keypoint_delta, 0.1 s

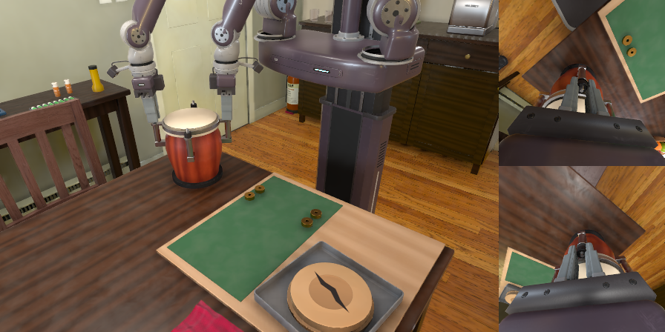R -286 392 952, 4 100 -1, -4 1 100, 18. L -76 396 964, -5 100 -1, 4 0 -100, 18. Base. Camera 597, -1 51 86, 100 3 0

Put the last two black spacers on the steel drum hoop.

R507506500489500510490499491 L495504498510500512511499493 B500500500
